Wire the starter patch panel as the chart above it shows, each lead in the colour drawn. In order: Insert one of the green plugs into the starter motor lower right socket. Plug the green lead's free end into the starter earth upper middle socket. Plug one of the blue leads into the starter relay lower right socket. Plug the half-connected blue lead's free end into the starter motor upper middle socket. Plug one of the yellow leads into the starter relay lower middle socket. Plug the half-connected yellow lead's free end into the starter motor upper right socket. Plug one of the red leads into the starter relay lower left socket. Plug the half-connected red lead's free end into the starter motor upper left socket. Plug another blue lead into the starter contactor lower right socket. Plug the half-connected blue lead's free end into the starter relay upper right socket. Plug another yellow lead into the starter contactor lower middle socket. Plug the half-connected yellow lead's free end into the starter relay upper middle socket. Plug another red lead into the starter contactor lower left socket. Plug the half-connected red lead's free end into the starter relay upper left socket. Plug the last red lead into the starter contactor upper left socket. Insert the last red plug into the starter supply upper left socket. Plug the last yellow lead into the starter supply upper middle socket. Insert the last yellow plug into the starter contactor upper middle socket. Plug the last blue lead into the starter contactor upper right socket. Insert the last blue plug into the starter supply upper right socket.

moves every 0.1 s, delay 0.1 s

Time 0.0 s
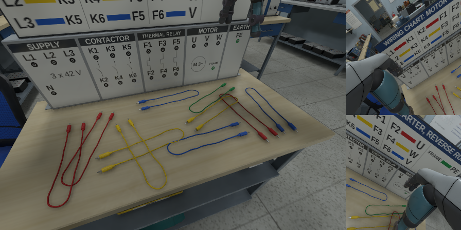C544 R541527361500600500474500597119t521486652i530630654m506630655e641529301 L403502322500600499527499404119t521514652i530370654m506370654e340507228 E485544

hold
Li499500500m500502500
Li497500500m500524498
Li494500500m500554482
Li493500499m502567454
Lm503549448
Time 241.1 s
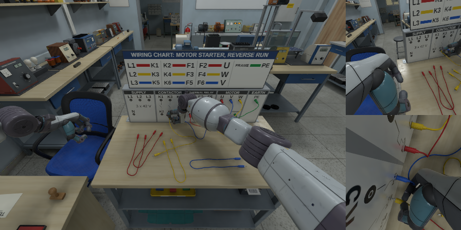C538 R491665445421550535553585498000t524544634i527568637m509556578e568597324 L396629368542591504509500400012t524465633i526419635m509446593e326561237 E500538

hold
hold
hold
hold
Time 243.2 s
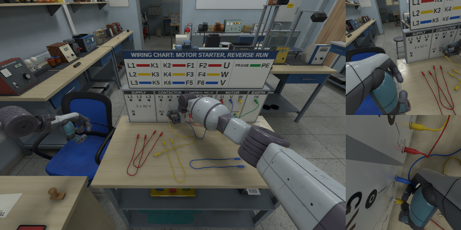C538 R491665446422550536553585496000t522544634i528568637m509556579e567597324 L396629368542591504509500400012t524465633i526419635m509446593e326562237 E500538

R499501499i505478484
R498502498500501500500
R497502499499502500500t505521488i505479485
R497502501499502500500t504517491i504482489m500500499
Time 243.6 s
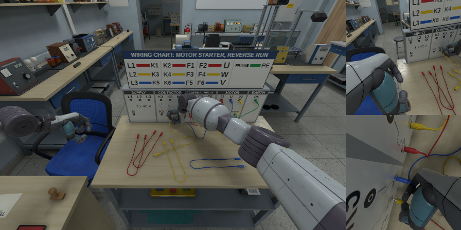C538 R491666445422550537553585496000t522544634i527568637m509556579e567597324 L396629368542591504509500400012t524465633i526419635m509446593e326562237 E500538

R497501503499502500500t504513493i503486491m500501498
R498501504t504512495i503488493m500501499
R499500506
R501500506t503514493i502486491m500499501
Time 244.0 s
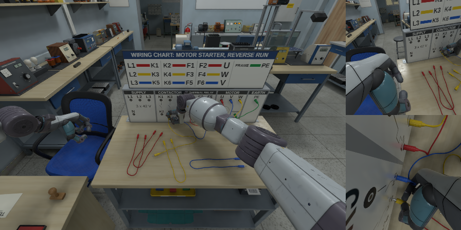C538 R490666446423551538552585493000t523544634i529568637m509557577e564597325 L396629368542591504509500400012t524465633i526419635m509446593e326562237 E500538

R501499505t503516492i501484490
R500500500t504518491i502482489
hold
hold
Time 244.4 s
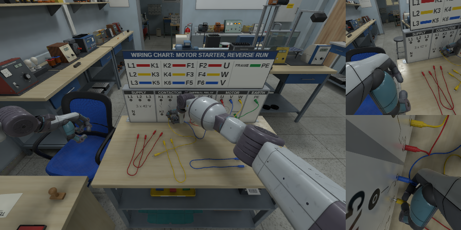C538 R490666447423551539552585493000t522544634i527568637m509556578e564597325 L396629368542591504509500400012t524465633i526419635m509446593e326561238 E500538

R500500500i504482488
hold
hold
Rt504514493i503485491m500501500
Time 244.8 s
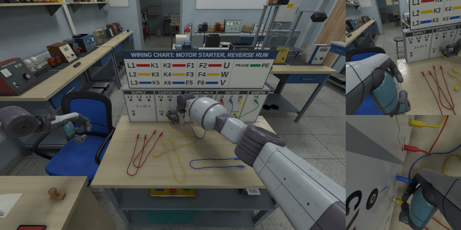C538 R490667446423551538552585493000t522544634i527568638m509556578e564597325 L396629368542591504509500400012t524465633i526419635m509446593e326562237 E500538

Rt503511494i502487492
Rt503513494i502486492
R500499501t503512494i503487492
R501498501t503513494
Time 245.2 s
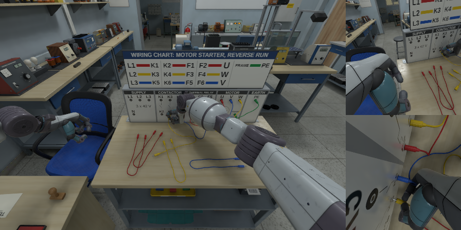C538 R490667446423551538552585493000t522544634i527568637m509556578e564597325 L396629368542591504509500400012t524465633i526419635m509446593e326561237 E500538

R503496501t503514493i503486491
R504495502t504516492i502484490m500499501
R505495503t504518490i502482488
R505495503t504520489i502480486
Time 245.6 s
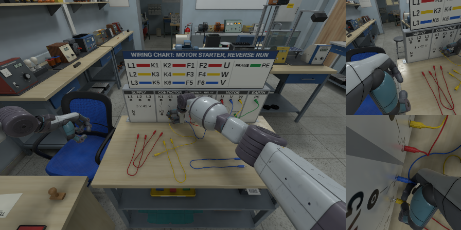C538 R491666446423551538552585493000t522544634i528568637m509556578e565596325 L396629368542591504509500400012t524465633i526419635m509446593e326561237 E500538

R505496503500501499500t505522488i504478485
R503497504503505499500t505524486i505476483
R502498505505509499500
R502499505506510499500
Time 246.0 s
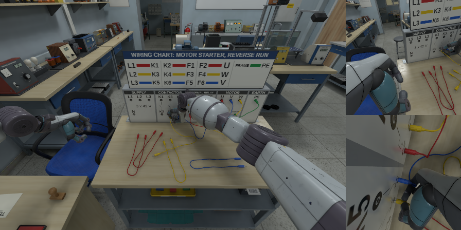C538 R492665447424551541553585493000t522544634i528568638m509556579e566596324 L396629368542591504509500400012t524465633i526419635m509446593e326561237 E500538

R503498506505508499500
R503498507504505500500
R504498508
R504498509
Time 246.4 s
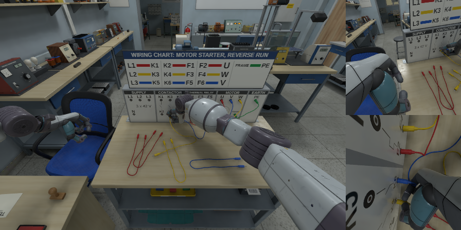C538 R492665449429548552553585493000t520545634i527569638m509556579e568598324 L396629368542591504509500400012t524465633i526419635m509446593e326561238 E500538

R503498510
R503498509
R503498511
R503498512
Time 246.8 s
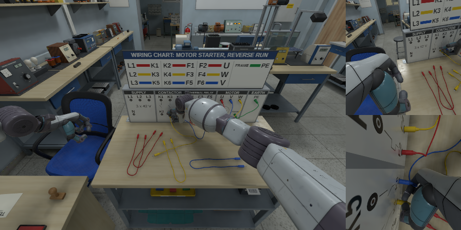C538 R492665451429548552552585493000t520545634i527569638m509556579e567597325 L396629368542591504509500400012t524465633i526419635m509446593e326562238 E500538

R500502501500500500500
hold
hold
hold
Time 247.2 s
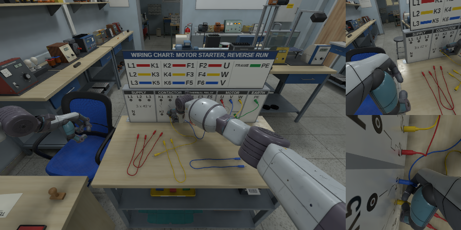C538 R492665450429548552552585493000t520545634i527569638m509556579e567597324 L396629368542591504509500400012t524465633i526419635m509446593e326562237 E500538

hold
hold
R501501501
R501501500
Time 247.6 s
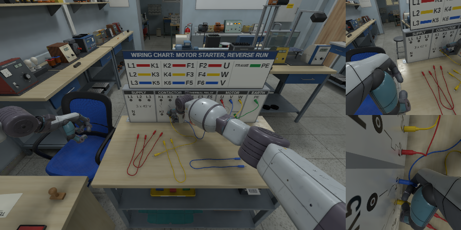C538 R492665450429548552552585493000t520545634i527569638m509556579e567597324 L396629368542591504509500400012t524465633i526419635m509446593e326562238 E500538

R501501499
hold
R501501499
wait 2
Rt506521488i504478485m500500501 L511499502
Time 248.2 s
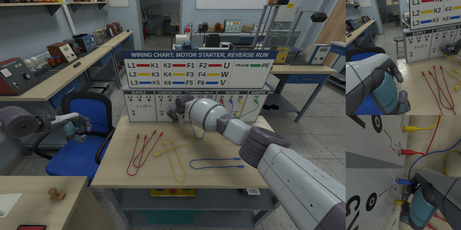C538 R492665450429548552552585493000t520544634i528568638m509556579e568597324 L396629368542591504509500400012t524465633i526419635m509446593e326562237 E500538

R501501500t505510494i502491491m500499506 L525499503
Rt504496499i499507497m500499511 L541499506
R503499497t503491501i498513498m500501509 L553499508
R507496488t503490502i498514499m500501508 L560500509
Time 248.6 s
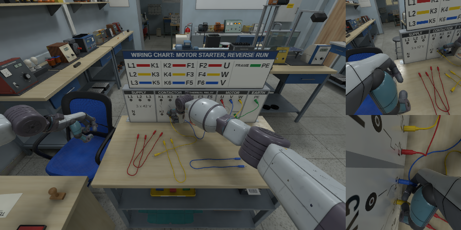C538 R492665449429548552552585493000t523543633i527571635m509554587e569598324 L408629370542591504509500400012t524465633i526419635m509446593e328568245 E500538

R511491477500499500500t501492500m500500505 L563500508
R512486462500494498500t500498499i499502500 L564499508e519525540
R511482452499488495500i500499500 L564498508e523524542
R507483454499479491500 L564499508e527525543
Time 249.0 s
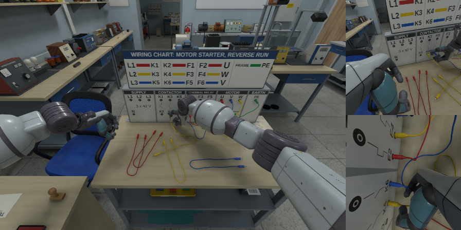C538 R496661437428550549555583495014t524534633i526583635m509555593e586598318 L434629373542591503509500400012t524465633i526419635m509446593e336578261 E500538

R503485464500470488500 L562500508e530526542
R499490470500465485500 L556502508e530524539
R498492473502464485500 L548501508e528520534
R496491474504464485500 L537499506e522514525
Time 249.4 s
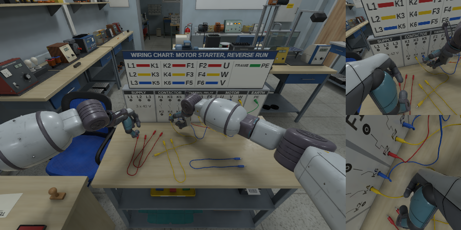C538 R497657422425562523565574517013t524535633i526582635m509555593e593593318 L456629376542591503509500400012t524465633i526419635m509446593e346587275 E500538

R496494472506465486500 L526500503e516509517
R493494472508465487500 L513500500
R491498472509466488500
R488501474510466489500
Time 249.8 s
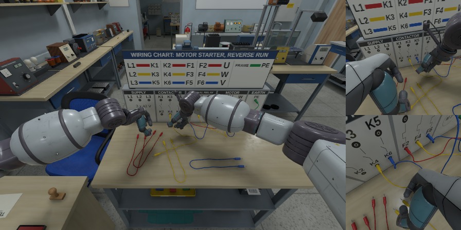C538 R496655408438578490558554560013t524535633i526582635m509555593e598585319 L468629378542591503509500400012t524465633i526419635m509446593e353591283 E500538

R486505475512466490500
R485507477513466492500
R484509478514467494500
R483511479514467496500 L501499500
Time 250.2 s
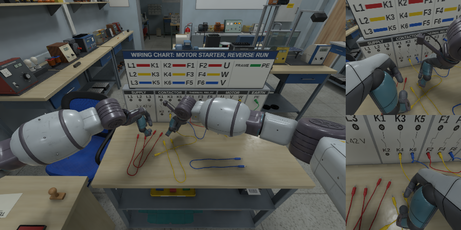C538 R491657397458588479527534590013t524535633i526582635m509555593e601584318 L468629378542591504509500400012t524465633i526419635m509446593e353591283 E500538

R482514479514467498500
R482516481515467500500
R483520482515468502500
R484526483513472503500
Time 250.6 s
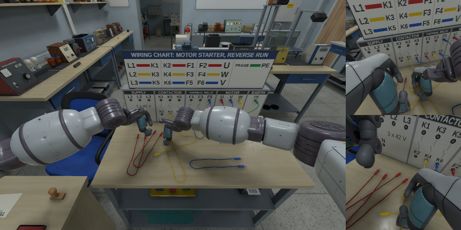C538 R484664389472594482481513597013t524535633i526582635m509555593e603586316 L468629378542591504509500400012t524465633i526419635m509446593e353591283 E500538

R486532485510478504500
R490532490505487503500
R494527496502495502500
R497516499
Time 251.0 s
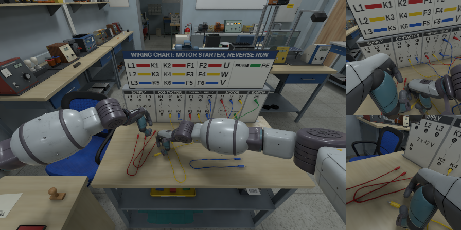C538 R479676384473595486454500589013t524535633i526582635m509555593e601592315 L468629378542591504509500400012t524465633i526419635m509446593e353591283 E500538

hold
hold
hold
hold
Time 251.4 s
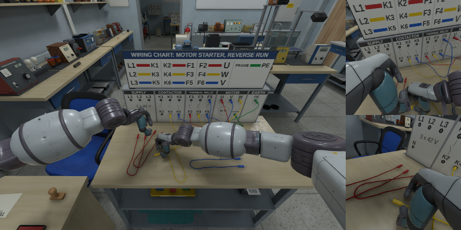C538 R478679384473595486454500589013t524535633i526582635m509555593e601593314 L468629378542591504509500400012t524465633i526419635m509446593e353591283 E500538

hold
R496503500500501500500
R494506499500502500500
R494510499500502500500
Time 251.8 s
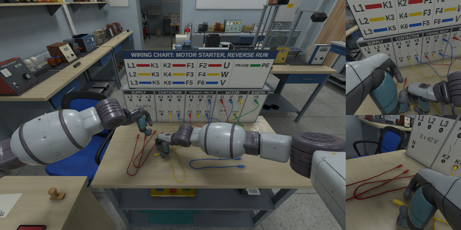C538 R477680383472595486456500590013t524535633i526582635m509555593e600594314 L468629378542591504509500400012t524465633i526419635m509446593e353591283 E500538

R496511500500503500500
R498509500
R499507500
R500503501
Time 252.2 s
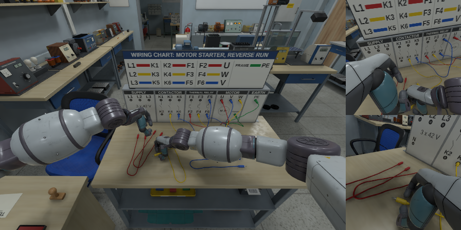C538 R476684383472595487458500591013t524535633i526582635m509555593e598597314 L468629378542591504509500400012t524465633i526419635m509446593e353591283 E500538

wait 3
R500502500
R500504500
R500500500
hold
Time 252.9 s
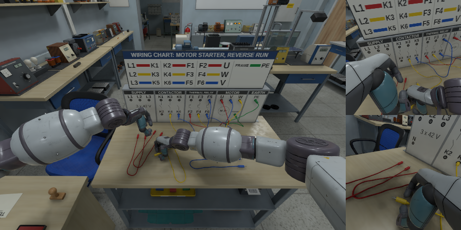C538 R476684384472595487458500591012t524535633i526581635m509555593e598598314 L468629378542591504509500400012t524465633i526419635m509446593e353591283 E500538

hold
hold
hold
hold
R500501500
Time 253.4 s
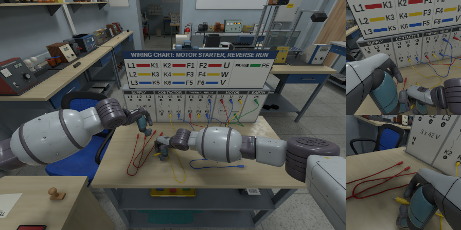C538 R476684383472595487458500591012t524536633i526581635m509555593e598598314 L468629378542591504509500400012t524465633i526419635m509446593e353591283 E500538

R500502499
Rt500499501
Rt500499501
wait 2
Rt500502500i500497500
Rt500503500i501495500
hold
Rt500503500i501495500
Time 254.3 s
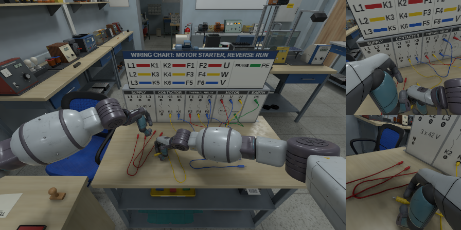C538 R476684383472595487458500591008t524538633i526578635m509555593e598598313 L468629378542591504509500400012t524465633i526419635m509446593e353591283 E500538

R499501501i500495500
hold
Rt499502501i500495501
R500501500t500503501i501495500
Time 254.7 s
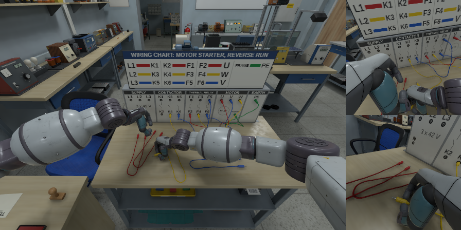C538 R476684383472595487458500591003t525540632i527573635m509555593e598598314 L468629378542591504509500400012t524465633i526419635m509446593e353591283 E500538

Rt500503501i501495500
Rt500502499i500497498
Rt501508496i502492495m500500497
Rt502514493i503487491m500499496
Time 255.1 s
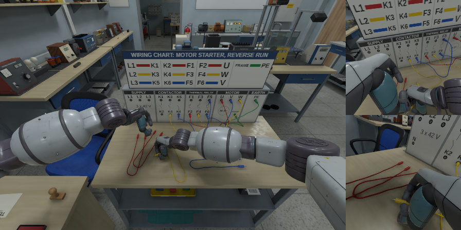C538 R476684383472595487458500591001t524541633i527570636m509555593e598598314 L468629378542591504509500400012t524465633i526419635m509446593e353591283 E500538

Rt502516492i503485491
Rt502516493m500500496
Rm500500496
Rt502515494i501487494m500500496
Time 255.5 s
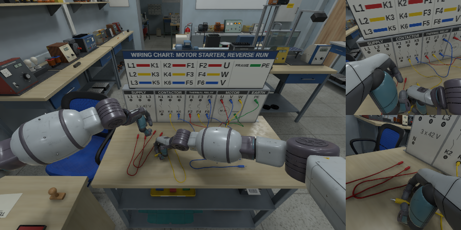C538 R476684383472595487458500591000t524542632i529568634m509554588e598598313 L468629378542591504509500400012t524465633i526419635m509446593e353591283 E500538

Rt502516492i501485492m500500496
R501494501i502485492m500500496
R503482501500501500500m500500496
R512468504500505500500t503515493i500487493m500500496
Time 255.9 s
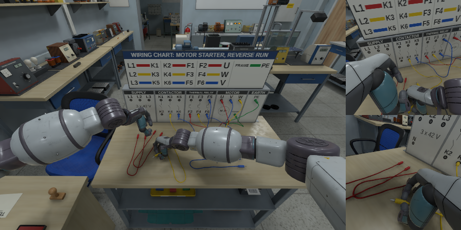C538 R476684383472595487458500591000t524543633i530568635m509554584e598598313 L468629378542591504509500400012t524465633i526419635m509446593e353591283 E500538

R526460507500512500500t503510495i502491494m500500496
R538462510500520500500t502508497i501493496m500501497
R542468511500527501500t502509496i501491495m500502498
R543474512500531501500t502511495i502490494
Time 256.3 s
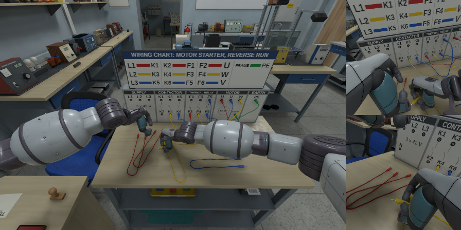C538 R488667387470595494479500598000t524542633i527568635m509555578e610594308 L468629378542591504509500400012t524465633i526419635m509446593e353591283 E500538

R542477512501533500500t502513494i502488493m500501500
R541477512501533500500t503515493i503487492
R540478511501533500500t503516492i503485491e506498496
R540477511501533499500e502496500
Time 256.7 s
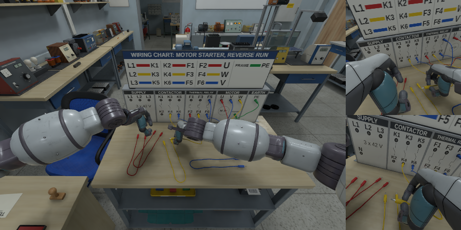C538 R506657392468594510525499597000t525543633i529568635m509556578e616595303 L468629378542591504509500400012t524465633i526419635m509446593e353591283 E500538

R540477512500533499500t503517491i501483490
R540479512500533499500
R540478512500533498500
R539478514500533498500e490488514
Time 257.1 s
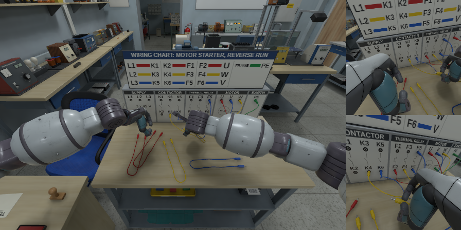C538 R523647398476594524567498574000t525543633i528568636m509556578e615594305 L468629378542591504509500400012t524465633i526419635m509446593e353591283 E500538

R537479517500533498500e488473522
R532482524500533498500e481462529
R526485533500533498500e470458534
R518489543500532498500e457459537
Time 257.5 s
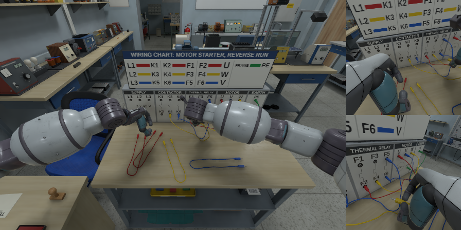C538 R538638406490594533594497535000t525543633i527568636m509556578e609580315 L468629378542591504509500400012t524465633i526419635m509446593e353591283 E500538

R510495550499531498500e442462539
R504497555499526498500e435472535
R500498556500518498500e434486528
R499500549500510498500
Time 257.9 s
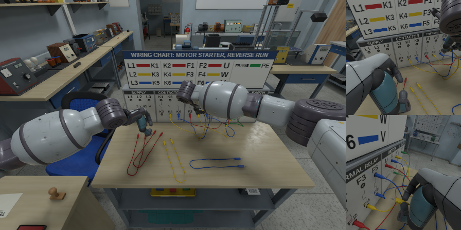C538 R544636427505594533600496496000t525543633i527568636m509556578e585569328 L468629378542591504509500400012t524465633i526419635m509446593e353591283 E500538

R499500537501504499500
R500499523
R500500510
hold
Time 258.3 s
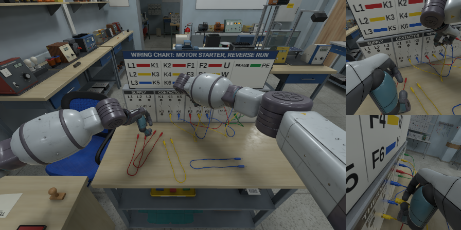C538 R544636441508594533599495489000t525543633i527568636m509556578e573569331 L468629378542591504509500400012t524465633i526419635m509446593e353591283 E500538

Rt502514494i503487493
Rt502510496i502491495m500500499
Rt501508497i500492496
Rt501509496m501500500
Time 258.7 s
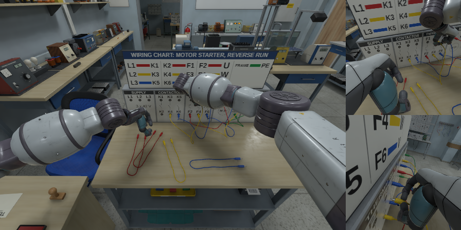C538 R543636441508594534599495490000t525543634i530568636m509556578e573569332 L468629378542591504509500400012t524465633i526419635m509446593e353591283 E500538

R499500500m500500501
hold
hold
R500501500
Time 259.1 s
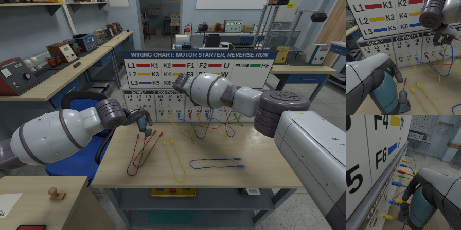C538 R543636441508594534599495490000t524543633i527568636m509556578e572569332 L468629378542591504509500400012t524465633i526419635m509446593e353591283 E500538

hold
hold
hold
hold
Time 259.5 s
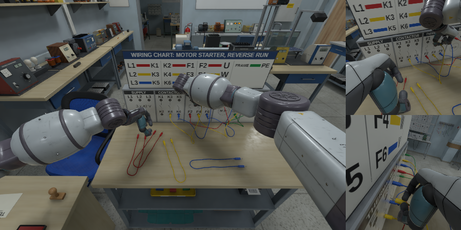C538 R543636441508594534599495490000t524543633i527568636m509556578e572569332 L468629378542591504509500400012t524465633i526419635m509446593e353591283 E500538

hold
hold
Rt502509495
R500499502t502510495i502491495
R500498504499499500500
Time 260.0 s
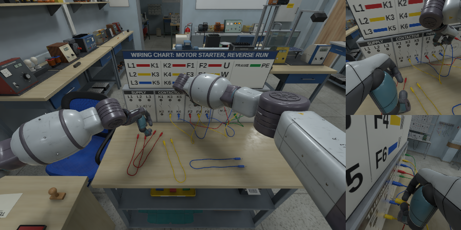C538 R543636441508594534599495490000t525543633i527568636m509556578e572569332 L468629378542591504509500400012t524465633i526419635m509446593e353591283 E500538

R500498505499498500500
R500499505499498500500
R500499504499498500500
R500499504500497500500
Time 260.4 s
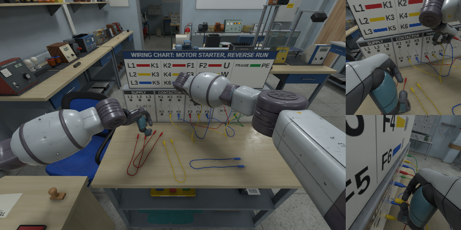C538 R543635443507594532600495493000t525543633i528568636m509556578e570568332 L468629378542591504509500400012t524465633i526419635m509446593e353591283 E500538

R500499505500498500500
R500500505
R499500505
R499500505
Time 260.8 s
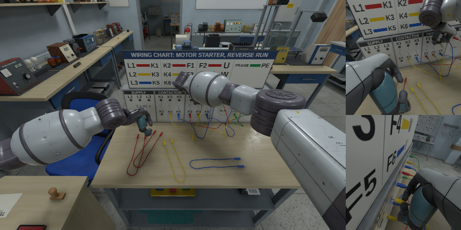C538 R543635445507595532600495494000t525543633i528568636m509556578e569568332 L468629378542591504509500400012t524465633i526419635m509446593e353591283 E500538

R500500504t503512494i502489494
R500500503t503514493i502487492
Rt503516492i502485491
Rt504518491i503484490
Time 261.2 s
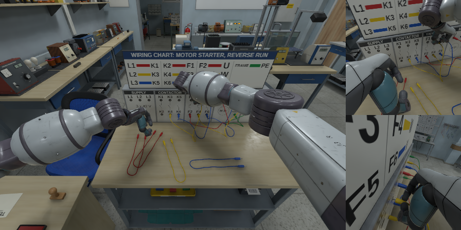C538 R543635446507594532600495494000t524543633i527568636m509556578e568568333 L468629378542591504509500400012t524465633i526419635m509446593e353591283 E500538

Rt503520489i504480486
R500500503501499500500t503522488i503479485
R501499504t503523487i504477484
R501499505502500500500
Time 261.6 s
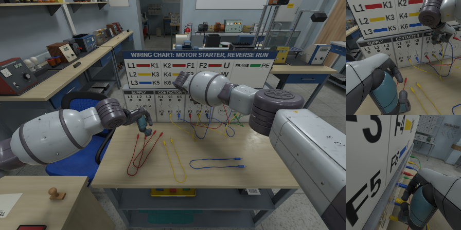C538 R543635446507594533600495495000t524543633i527568636m509556578e569568333 L468629378542591504509500400012t524465633i526419635m509446593e353591283 E500538

R501500506503500500500
R501500507503500500500
R501500507502500500500
R500500509502500500500
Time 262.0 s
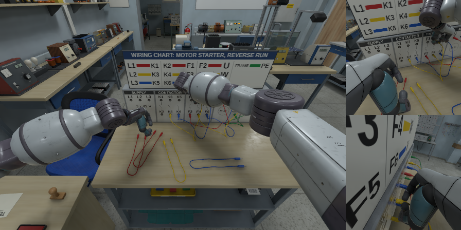C538 R543635448507593536600495495000t522544633i527568637m509556578e569568333 L468629378542591504509500400012t524465633i526419635m509446593e353591283 E500538

R500501509
R500501509
R500501508
R501500509
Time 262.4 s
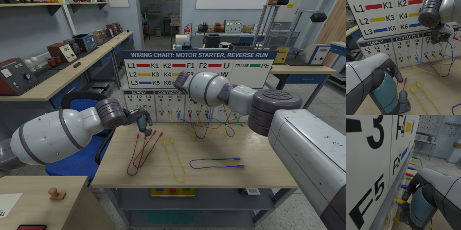C538 R543635449507593537600495495000t521544633i527568637m509556578e568568333 L468629378542591504509500400012t524465633i526419635m509446593e353591283 E500538

R501500511
R501500512
R500503502
hold
